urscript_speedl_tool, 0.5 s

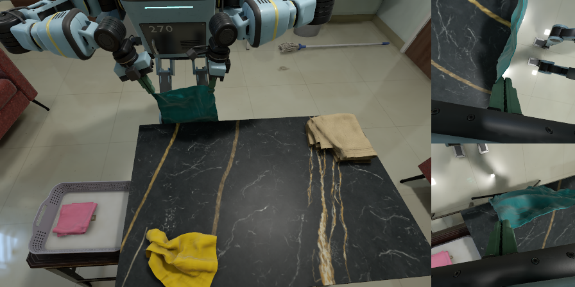R -222 532 613, 32 95 0, 94 -32 7, 2. L -11 536 627, -17 98 -4, -8 2 100, 2. Base. Camera 1471, 1 81 58, 100 -1 0

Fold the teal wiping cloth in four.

speedl(in_tool([-0.013, -0.002, 0.002, -0.01, 0.01, 0.00]), a=5) # right
rq_move(252) # right
speedl(in_tool([-0.001, -0.014, 0.003, -0.01, 0.00, 0.00]), a=5) # left
rq_move(255) # left
set_base([0.000, 0.000, 0.000])
